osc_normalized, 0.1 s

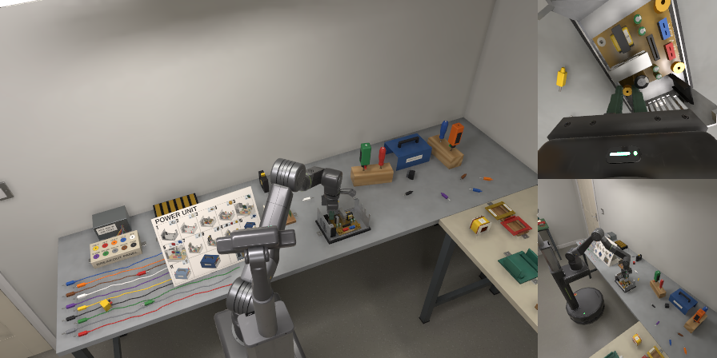R 446 -493 42, 0 0 -100, -93 37 0, 16. Base. Camera -722 110 1470, 71 -20 -67, -34 -94 -8

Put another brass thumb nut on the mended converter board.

[0.000, 0.000, 0.000, 0.000, 0.000, 0.000, 0.44, 0.000, 0.000, 0.000]
